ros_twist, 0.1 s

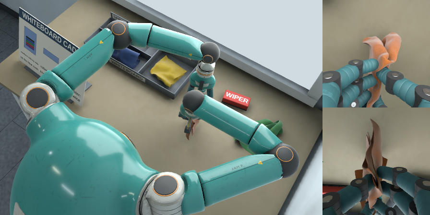R 440 -96 147, 33 13 -94, -38 93 0, 0, tips 0 -8 146, 12 9 145, -12 8 148. L 502 -77 152, -17 -6 -98, 37 -93 -1, 0, tips 0 9 145, 12 -5 145, -12 -6 146. Base. Camera -176 -375 1264, 44 30 -85, 60 -80 3

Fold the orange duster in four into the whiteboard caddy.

right_twist: {linear: {x: 0.000, y: 0.000, z: 0.000}, angular: {x: 0.00, y: 0.00, z: 0.00}}
right_gripper: {position: 0.000}
right_thumb: {thumb_x: 0.000, thumb_y: 0.000, thumb_z: 0.000}
right_index: {index_x: 0.000, index_y: 0.000, index_z: 0.000}
right_middle: {middle_x: 0.000, middle_y: 0.000, middle_z: 0.000}
left_twist: {linear: {x: 0.000, y: 0.000, z: 0.000}, angular: {x: 0.00, y: 0.00, z: 0.00}}
left_gripper: {position: 0.000}
left_thumb: {thumb_x: 0.000, thumb_y: 0.000, thumb_z: 0.000}
left_index: {index_x: 0.000, index_y: 0.000, index_z: 0.000}
left_middle: {middle_x: 0.000, middle_y: 0.000, middle_z: 0.000}
cmd_vel: {linear: {x: 0.000, y: 0.000}, angular: {z: 0.00}}
